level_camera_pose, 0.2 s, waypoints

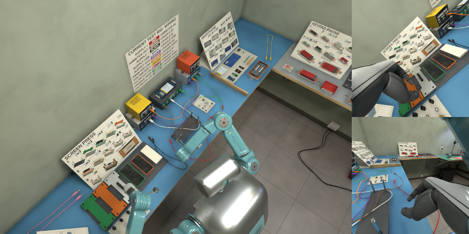R 96 1360 680, -17 77 62, 97 0 26, 11, tips 15 28 124, 15 66 126, 6 43 74. L -221 1250 321, 2 100 3, 76 0 -65, 11, tips 15 -28 124, 15 -65 126, 6 -43 74. Base. Camera 1474, -1 85 53, 100 1 0
R524840420483577562597500526011t500500500i500500500m500500500 L445812330502600503576500435011t500500500i500500500m500500500 B500500500

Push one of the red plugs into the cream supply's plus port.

B541522530
